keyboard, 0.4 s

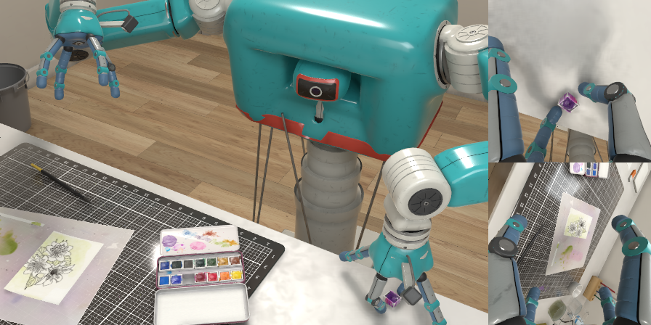R -283 457 853, 4 76 -65, -67 -46 -58, 124, tips 0 -69 124, 68 0 123, 0 68 123, -68 0 123. L 206 650 555, 1 100 1, -78 1 -63, 32, tips 0 23 123, 90 0 114, 0 -23 123, -95 0 110. Camera 662, -1 59 81, 100 1 0

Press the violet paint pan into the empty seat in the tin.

L> r2
